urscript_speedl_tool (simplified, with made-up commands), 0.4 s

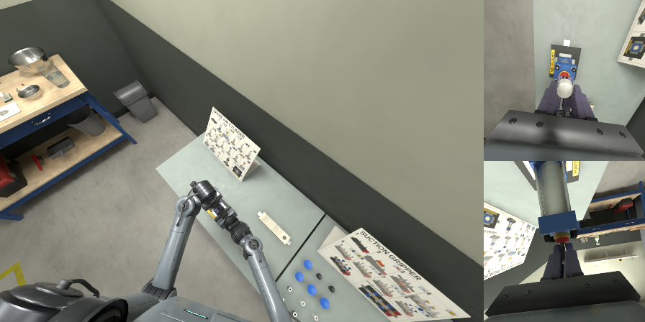R -136 847 159, -62 43 66, -72 0 -69, 11. L -137 798 160, 0 100 0, 75 -1 66, 30. Base. Head 15 64. Camera 1032, 0 90 44, 100 0 0

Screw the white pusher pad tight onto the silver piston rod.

right: speedl(in_tool([0.000, 0.000, 0.000, 0.00, 0.00, 0.00]), a=5)
right: rq_move(255)
left: speedl(in_tool([-0.001, 0.001, 0.000, 0.01, -0.01, 1.97]), a=5)
left: rq_move(198)
set_base([0.000, 0.000, 0.000])
set_head([0.00, 0.00])
